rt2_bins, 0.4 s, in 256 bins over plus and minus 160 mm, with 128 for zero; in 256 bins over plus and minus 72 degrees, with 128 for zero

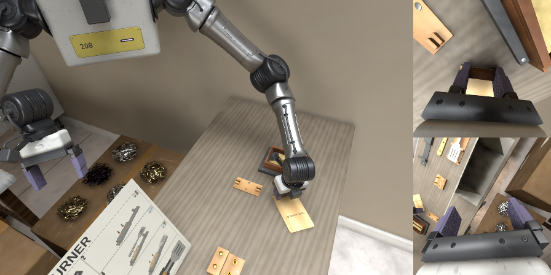R 470 -126 337, 48 12 -87, 3 -99 -12, 94. L 439 487 22, -21 -1 -98, -6 100 0, 47. Base. Camera 912 177 811, -71 8 -69, 18 98 -7

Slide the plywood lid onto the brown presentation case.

0 128 128 128 128 128 128 0 128 138 173 128 128 116 155 128 128 128
